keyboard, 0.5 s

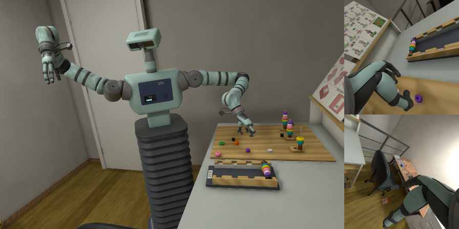R -483 52 864, 0 100 0, 19 0 -98, 81, tips 13 -10 103, 18 89 104, 3 90 105. L 315 456 990, 1 100 0, -56 1 83, 26, tips 13 -13 91, 13 -65 92, 6 -37 62. Base. Camera 565, -4 29 96, 99 13 0

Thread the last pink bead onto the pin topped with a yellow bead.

L> a113 f39 w11 e14 x1 thumb 0 -1 0
